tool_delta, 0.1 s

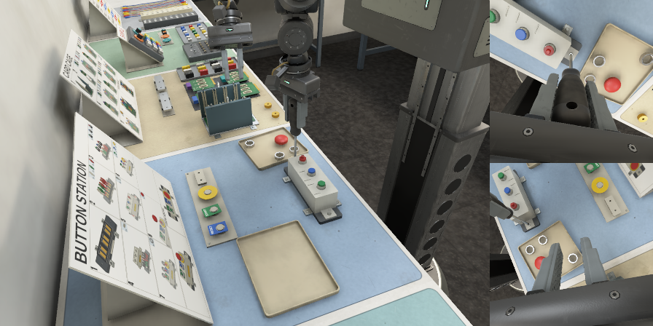R -57 381 842, 3 83 -55, -100 0 -6, 24. L 87 455 729, 0 100 0, -59 0 81, 33. Base. Camera 617, -5 62 78, 100 8 0

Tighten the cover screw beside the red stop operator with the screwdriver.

R500500500 L499501502500501556468 B500500500
